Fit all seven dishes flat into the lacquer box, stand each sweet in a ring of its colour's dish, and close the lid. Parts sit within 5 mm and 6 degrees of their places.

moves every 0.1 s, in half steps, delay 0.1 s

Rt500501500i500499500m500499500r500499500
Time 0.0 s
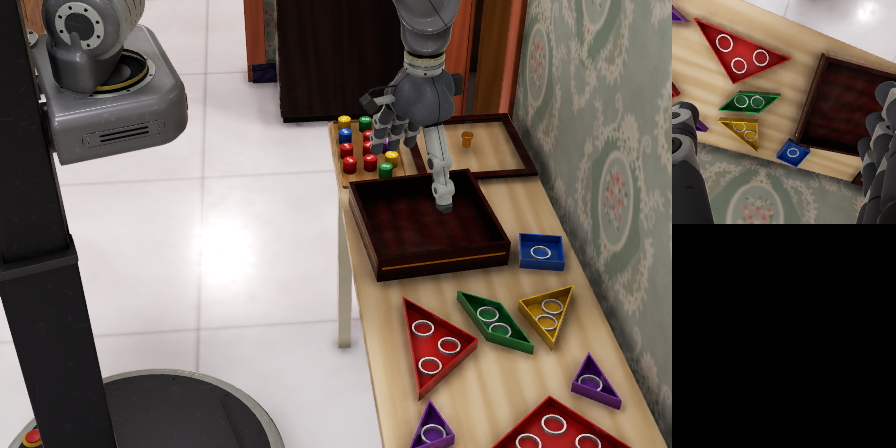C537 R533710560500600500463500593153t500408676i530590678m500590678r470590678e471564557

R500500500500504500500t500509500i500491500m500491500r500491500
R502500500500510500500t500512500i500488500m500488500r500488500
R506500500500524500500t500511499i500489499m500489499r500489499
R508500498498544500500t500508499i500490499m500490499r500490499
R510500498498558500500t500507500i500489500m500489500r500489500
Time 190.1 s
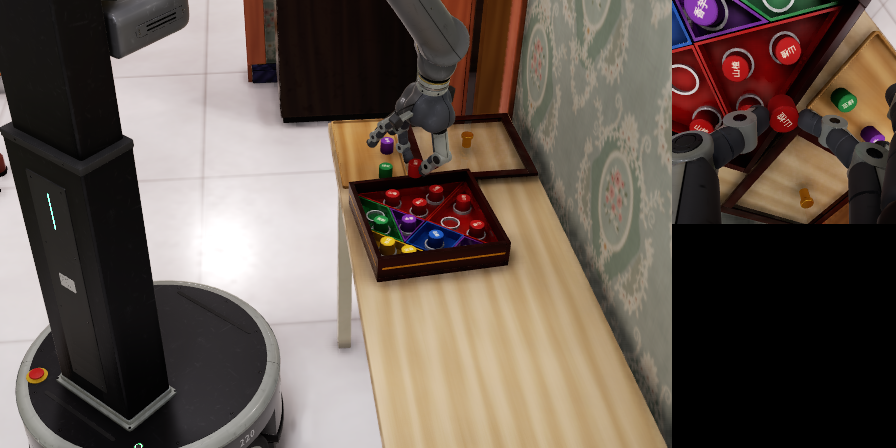C537 R544760640489599511431485571024t500476676i530598676m500522678r470603674e490616612

R560502413500436500500e494572454
R555502421499442497500e501558477
R540510445499458497500
R521518471498478499500
R506516490498490499500
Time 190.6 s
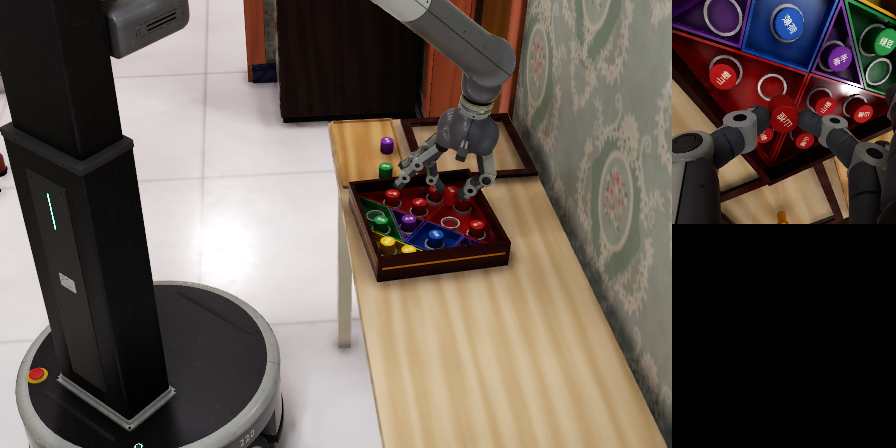C537 R557762620486599505405485529024t500476676i530598676m500522678r470603674e490633603

R503506499
hold
hold
R501510503500504500500
R501522503500508500500
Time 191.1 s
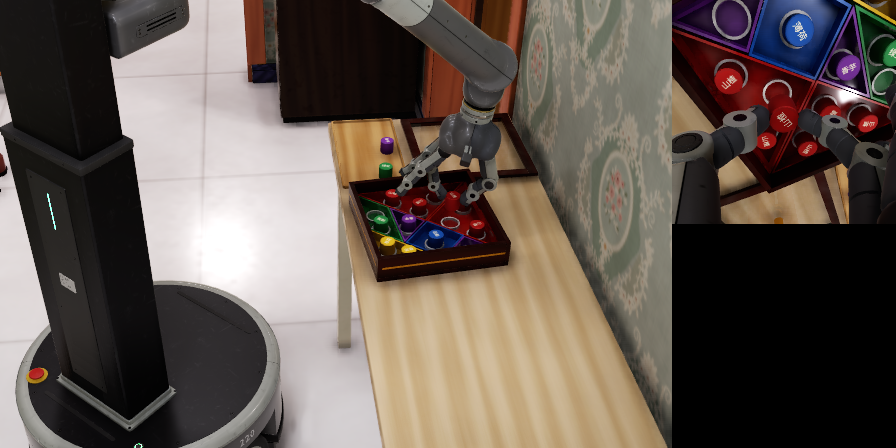C537 R558764619486599504405485527024t500476676i530598676m500522678r470603674e491635604

R499530502500506500500
R501532503498506499500
R499530502
R500526500
R501520498
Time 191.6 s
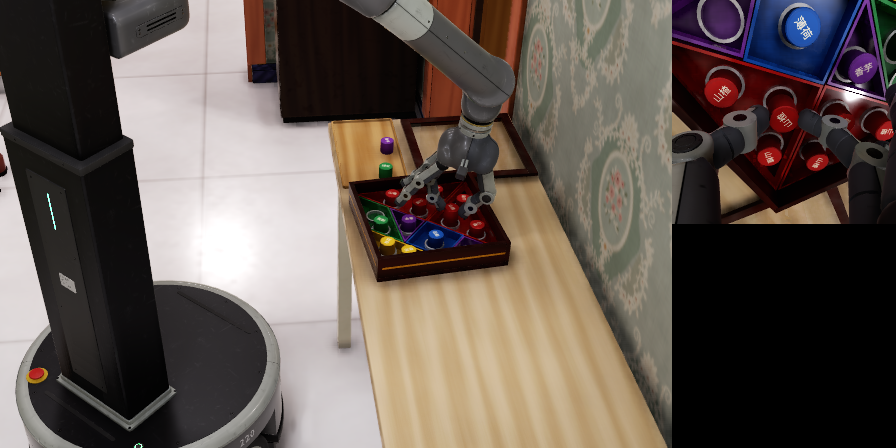C537 R558772620486599504406485532024t500476676i530598676m500522678r470603674e492641606

R500514500
hold
hold
hold
Rt500508497i500501499m500489496r500504497
R500498500502500501500t500503499i500500499m500496499r500502499
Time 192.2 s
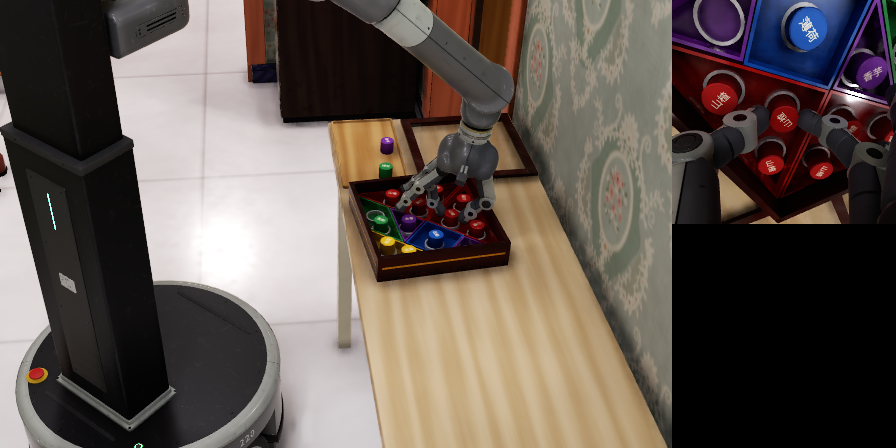C537 R558774619486599504406486532024t500476676i530598676m500522678r470603674e492643606

Rt500499500i500500501m500501500r500501500
R498498499t500498500i500500501m500502500
Rt500496500i500499501m500503500
Rt500496500m500503500r500499500
Rt500496500i500499500m500503500r500502499
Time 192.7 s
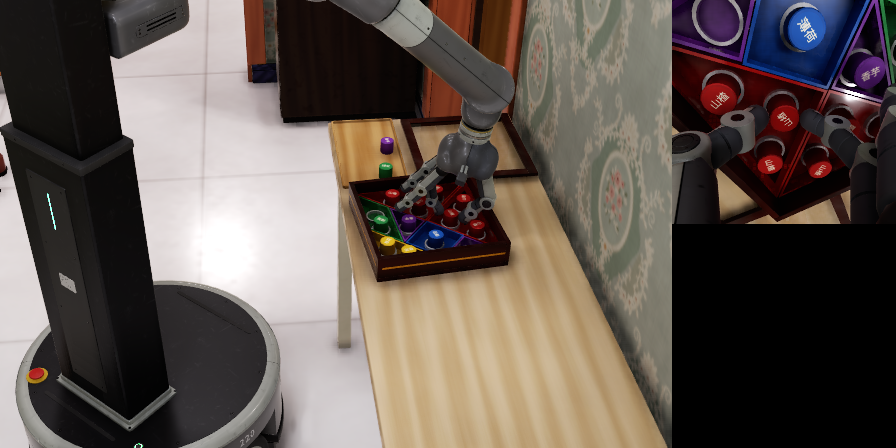C537 R558774619486599505406485532030t500473676i530595678m500526678r470603673e492643606

Ri500522486r500512492
R499490502t500499500i500521487r500514490
R497478505i500526482r500513490
R486460522500498500500i500519486r500509493
R472450544500494500500i500513490
